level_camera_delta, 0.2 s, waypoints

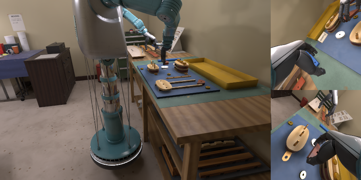R 190 313 1163, 0 100 0, 6 0 100, 59, tips 16 9 125, 21 78 126, 3 89 126. L 124 265 1445, 0 100 -1, -98 0 18, 64, tips 15 -7 125, 21 -86 126, 4 -86 125. Base. Camera 1266, -2 41 91, 100 5 0

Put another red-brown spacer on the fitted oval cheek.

R468475505499564501486t500510500m501490499 L500500499500500500501t500500500i500500500m500500500 B500500500
